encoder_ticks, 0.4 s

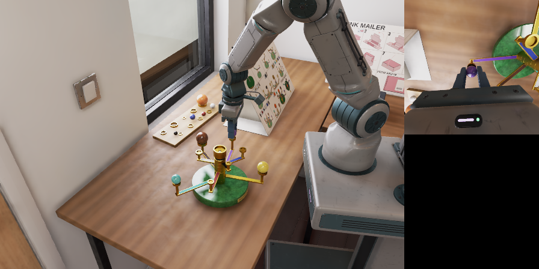R joints -30 28 -52 131 38 37 -41, 414 -90 108, 0 0 -100, 15 99 0, 25. Torso joints 570. Base. Camera 338 831 758, 16 -80 -58, -98 -17 -3
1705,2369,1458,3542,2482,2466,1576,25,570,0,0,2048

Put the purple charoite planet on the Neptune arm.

1720,2378,1476,3545,2499,2453,1562,1,570,0,0,2048
